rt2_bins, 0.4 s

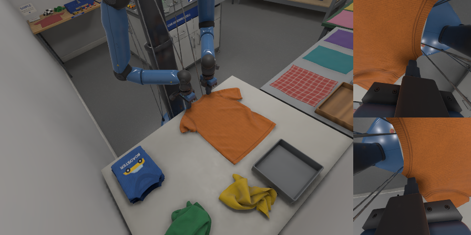R 221 -83 17, 0 0 -100, 100 0 0, 0. L 222 83 18, -1 0 -100, -100 0 1, 0. Base. Camera 798 -467 796, -56 28 -78, 61 78 -16

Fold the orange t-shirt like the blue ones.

0 130 128 136 128 128 114 214 136 131 140 128 128 144 214 128 128 128
